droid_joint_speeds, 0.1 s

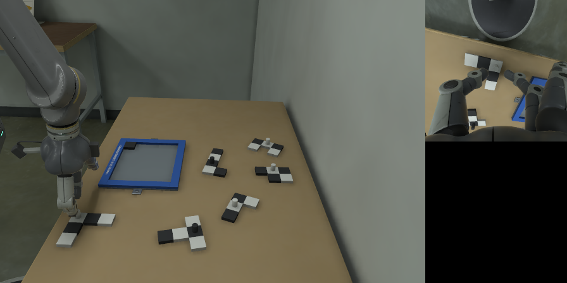R joints 12 8 -15 143 -4 38 -121, 328 -127 66, -6 4 -100, 18 98 3, 33, tips 0 -29 175, 30 119 162, 0 27 178, -30 119 162. Torso joints 755. Base. Camera 414 -804 588, 29 81 -51, 94 -33 3

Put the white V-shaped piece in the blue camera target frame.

[0.01, 0.05, 0.01, 0.00, 0.04, -0.06, -0.02, 0.80, 0.000, 0.022, -0.001, 0.000, 0.000, 0.000, 0.000, -0.032, -0.002, 0.000, 0.000, 0.000, 0.000, 0.000, 0.000, 0.00]
